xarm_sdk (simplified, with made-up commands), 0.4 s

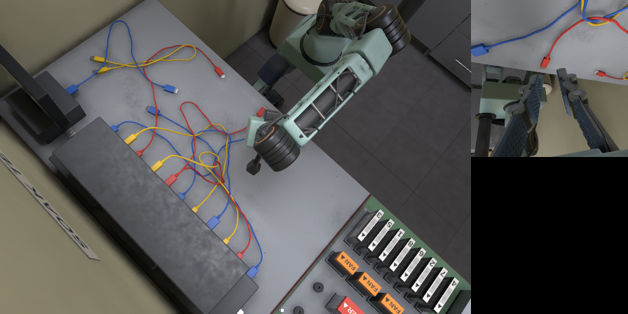R 456 77 943, -45 -35 -82, 61 -79 0, 26. Base. Camera 851 229 1786, -31 -15 -94, -69 71 12
arm.set_servo_cartesian([456.1, 77.5, 943.3, -179.9, 34.6, 37.6])
arm.set_gripper_position(159)
base.move(0.0, 0.0, 0.0)

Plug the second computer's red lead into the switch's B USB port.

arm.set_servo_cartesian([411.0, 39.2, 932.0, -179.6, 34.9, 15.2])
base.move(0.3, 0.1, 0.0)
